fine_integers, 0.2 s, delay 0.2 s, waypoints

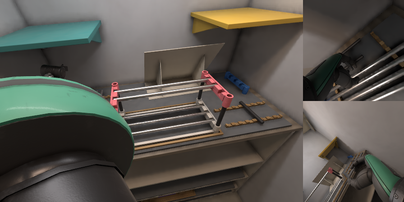R 411 -148 144, 8 100 0, 100 -8 0, 27, tips 15 26 124, 24 68 126, 6 68 126, -10 40 66, -21 40 59. L 69 708 62, 36 -20 -91, 80 -44 42, 27, tips 15 -26 124, 24 -68 126, 6 -68 125, -10 -40 66, -21 -39 59. Base. Head 52 37. Camera 82 68 512, 46 62 -63, 78 -62 -5
41059,-14848,14383,-12647,-11682,-12737,2744,1505,2565,12436,2355,6821,12563,610,6796,12559,-979,4046,6628,-2100,3958,5925,6898,70756,6194,23716,14032,3017,2702,1503,-2583,12446,2413,-6807,12590,641,-6763,12499,-969,-4027,6626,-2103,-3914,5925,0,0,0,8995,6481

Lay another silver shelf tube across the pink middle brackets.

41043,-14816,14404,-12533,-11751,-12873,2748,1486,2555,12436,2352,6828,12562,692,6766,12546,-986,4019,6592,-2152,3959,5862,7602,70519,4122,23713,14028,3007,1677,1508,-3341,12247,2315,-6185,12467,640,-6421,12398,-969,-4027,6426,-2087,-3943,5896,0,7,4,8972,6488
